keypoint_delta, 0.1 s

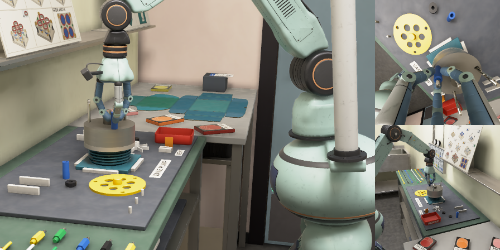R -175 308 1296, -1 100 0, -34 -1 94, 14, tips 0 -14 148, 13 8 148, -14 8 147. Base. Camera 465, 1 24 97, 100 -3 0

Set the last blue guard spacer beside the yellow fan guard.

R500500500495500514505500488t500507497i493496496m505497497 B500500500
